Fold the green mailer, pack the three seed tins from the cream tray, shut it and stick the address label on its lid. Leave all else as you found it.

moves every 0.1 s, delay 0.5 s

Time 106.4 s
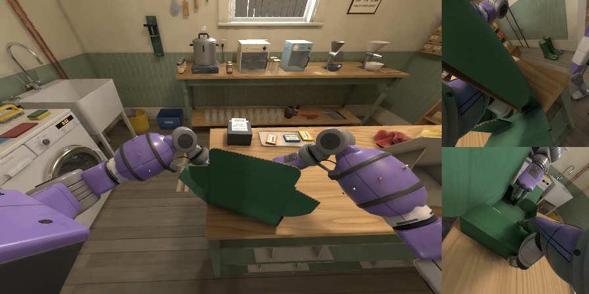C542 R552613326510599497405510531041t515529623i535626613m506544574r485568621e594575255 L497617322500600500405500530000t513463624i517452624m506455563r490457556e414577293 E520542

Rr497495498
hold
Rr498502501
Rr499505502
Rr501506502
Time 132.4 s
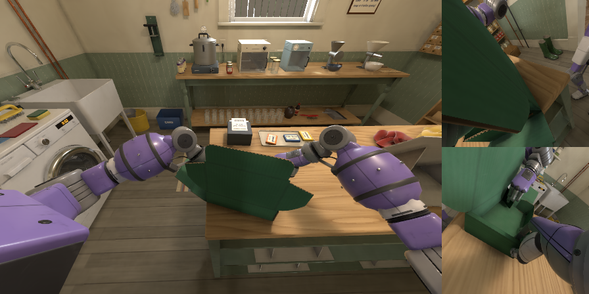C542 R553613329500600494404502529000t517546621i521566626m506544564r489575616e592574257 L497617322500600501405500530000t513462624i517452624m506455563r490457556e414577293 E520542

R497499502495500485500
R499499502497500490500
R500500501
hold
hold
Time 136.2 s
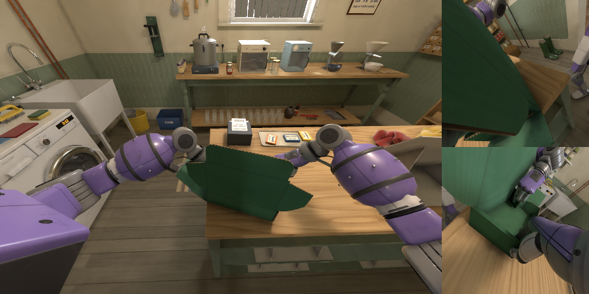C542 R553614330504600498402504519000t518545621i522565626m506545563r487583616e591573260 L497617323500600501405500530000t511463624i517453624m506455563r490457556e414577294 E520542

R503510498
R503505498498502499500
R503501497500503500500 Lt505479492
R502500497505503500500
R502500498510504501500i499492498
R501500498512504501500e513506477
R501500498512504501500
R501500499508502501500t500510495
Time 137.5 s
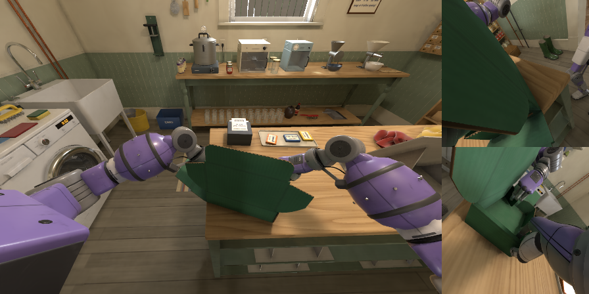C542 R554613328504599515404499528000t517547621i522567626m506544566r487584616e597577248 L497617322500600501405500530000t511463624i517453624m506455563r490457556e414577293 E520542

R503515500
R503517500
R504520499 Lt507479492
R504523499
hold
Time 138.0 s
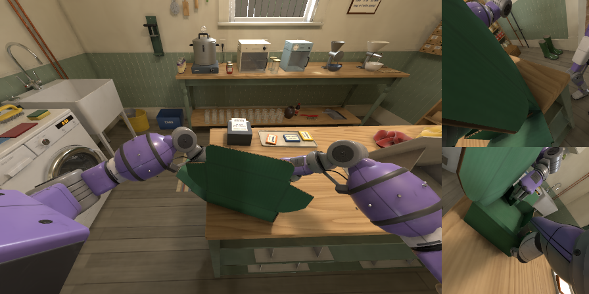C542 R554613328503598518404498528000t517547621i522567626m506544565r487584616e598578247 L497617322500600501405500530000t511463624i517453624m506455563r490457556e414577293 E520542

R505523499
hold
hold
R504520499
R504516499496501497500
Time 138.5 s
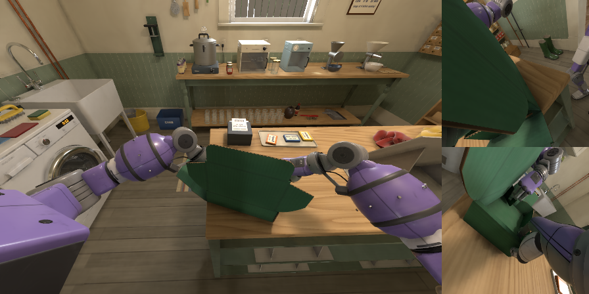C542 R554614329502598520404496528000t518547621i521566626m506545563r487584616e598578247 L497617323500600501405500530000t511462623i517452624m506455563r490457556e414577294 E520542

R504513499
R503510499
R503507499498501498500
R503504499
hold
R502504499i499490498
hold
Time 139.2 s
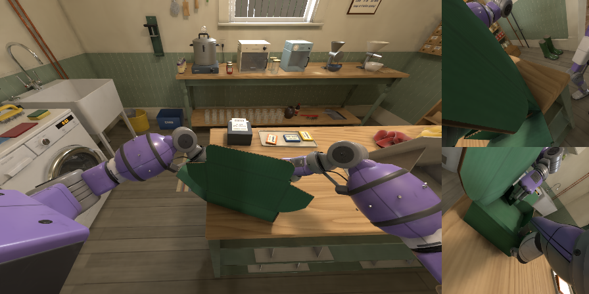C542 R554613328503598518404498529000t517547620i521567626m506545564r487584616e598578247 L497617322500600501405500530000t511463624i517452624m506455563r490457556e414577294 E520542

hold
Rt504521487i501494500
Rt504524485i500487497
hold
Rt503521487i499485496
hold
Lt508478492
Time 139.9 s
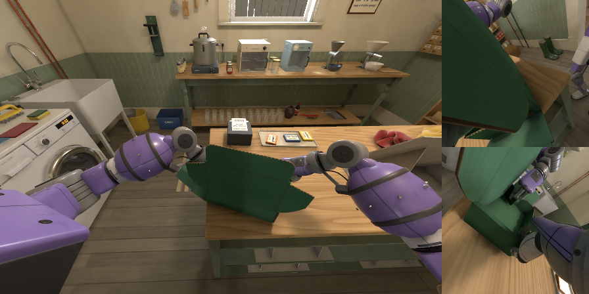C542 R554613328505598518404499529000t517548620i521568627m506544565r487584616e598577247 L497617322500600501405500530000t511463624i517453624m506455563r490457556e414577293 E520542

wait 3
R502503500497500499500
R502502500496500498500
R503502500496500498500
R503501500496500498500
hold
Rr501498500
Rr501497500
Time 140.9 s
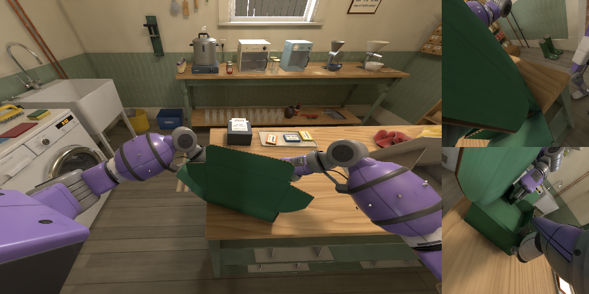C542 R554613328505599516404500529000t518550620i522569627m506545566r487584616e598577247 L497617322500600501405500530000t512463624i517452624m506455563r490457556e414577293 E520542

Rr501496500
hold
Rr500499500
Rt498498501i496488496m500499509r500476489
R502503499500500502500t498496502i495485495m500499507r502459453
R502505499500500503500t499503499i497477492m500500503r502464452
R503508499500501503500t501509496i500476492m500500498
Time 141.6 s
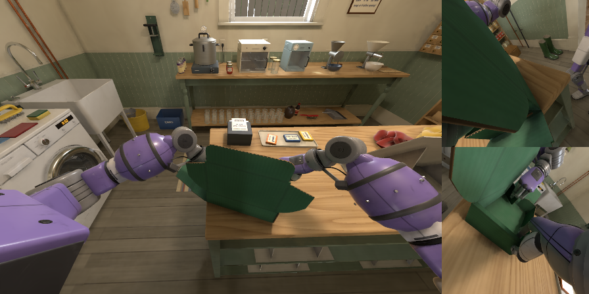C542 R555613328507599513404503529000t518551619i522570627m506545566r488582616e597576249 L497617322500600501405500530000t512463624i517452624m506455563r490457556e414577293 E520542

R504510500t501510495i502478493m500500497
R505512499499501501500t501511495m500500497r500500497
R505515499499501501500t500511495i501481494m500500497r500500497
R506518499t501509496i501479493m500500497r500500497
R507520499499501500500m500500498r500500497
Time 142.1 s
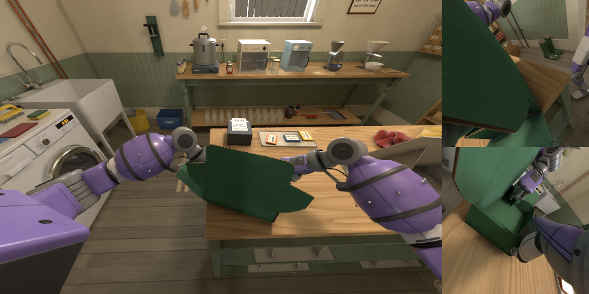C542 R554613328504599514404499529000t517548621i517567626m507543569r490541571e598577248 L497617322500600501405500530000t512463624i517452624m506455563r490457556e414577293 E520542

R507522499499501500500
R508524498498501500500m500499499r500500497
R508524498
R508524498
Rr500501497
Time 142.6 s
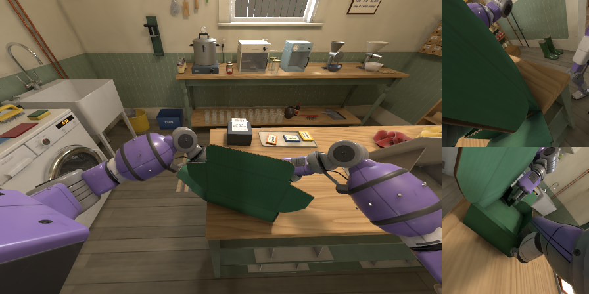C542 R554614328500599516405495530000t516547621i516565625m507546565r490540564e598578247 L497617323500600501405500530000t511462624i517452624m506455563r490457556e414577294 E520542

hold
hold
R507524498t500510496i501484494r500501498
R506524499t500509497i501485495r500501498
R505524499
R504524500t501509497i502487496m500498500r500501499
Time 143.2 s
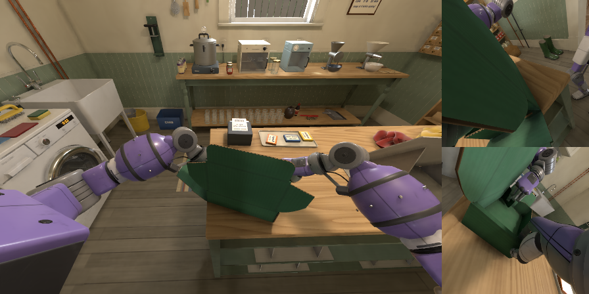C542 R554614329498598517405493530000t516545622i517563625m507548563r490541559e598579247 L498617323501600501405500530000t511462624i517452624m506455563r490457556e415578294 E520542

R504523500
R504523500t500510496
R504523500i501490497
hold
hold
hold
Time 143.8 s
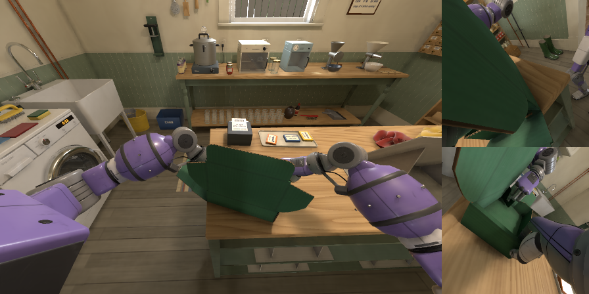C542 R553614329498599517405493530000t516542623i516561624m507547562r490543556e597579247 L497617323500600501405500530000t511462624i517452624m506455563r490457556e414578294 E520542

hold
L500506501
L500504501
L500502501t509479492
L499501501
L500499501
L500498501
hold
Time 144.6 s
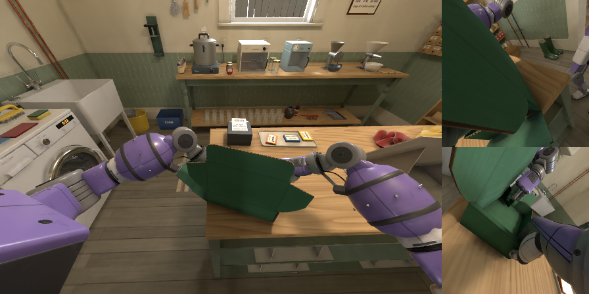C542 R553614329499599517405493530000t516541623i516560624m507546561r490543556e597579248 L497617323500600501405500530000t511462624i517452624m506455563r490457556e414577294 E520542

hold
hold
hold
L501501502
R503520500497501500500t501519492i502484494m500499503 L501503502t509472487i505524486
